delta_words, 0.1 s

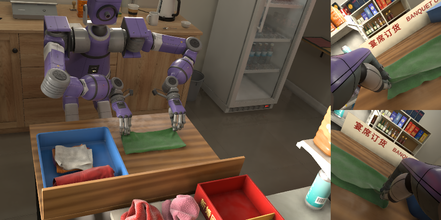R -30 896 1242, 20 92 -35, 35 -40 -85, 0, tips 14 39 125, 20 50 125, 4 48 126, -13 47 122. L 186 897 1321, 10 92 -39, -35 40 85, 0, tips 14 -41 125, 20 -51 126, 4 -45 125, -12 -47 121. Base. Camera 927, 8 52 85, 99 -16 0

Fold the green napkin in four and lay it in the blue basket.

R left 4 down 6 away 7 tipnear 1t502522492i500488495m501494497r500500500 L left 2 down 6 away 6 tipnear 1t502480492i499513495m500503498r500500500 B500500500
